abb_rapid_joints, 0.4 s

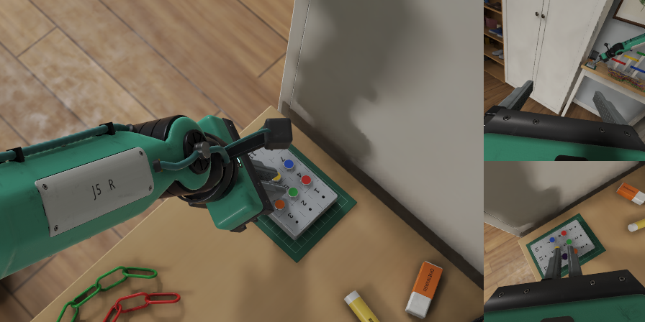R joints -13 76 -31 85 27 -19 -112, 438 -688 48, 53 -22 -82, -38 -93 0, 12. L joints -12 11 -7 104 89 -60 103, 455 75 154, 37 -92 -15, -91 -39 13, 110. Torso joints 829. Camera 154 -887 886, 31 26 -91, 70 -71 3
T_ROB_R: MoveAbsJ [-12.8,76.1,-31.2,85.0,27.4,-19.4,-112.2], vmax, fine, tool0;
T_ROB_R: g_MoveTo 11.9;
T_ROB_L: MoveAbsJ [-11.6,10.8,-6.8,103.9,88.7,-59.6,103.4], vmax, fine, tool0;
T_ROB_L: g_MoveTo 110.0;
Set_torso [828.6];

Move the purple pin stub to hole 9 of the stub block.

T_ROB_R: MoveAbsJ [-13.2,75.4,-30.5,85.5,26.0,-19.8,-111.2], vmax, fine, tool0;
T_ROB_R: g_MoveTo 9.0;
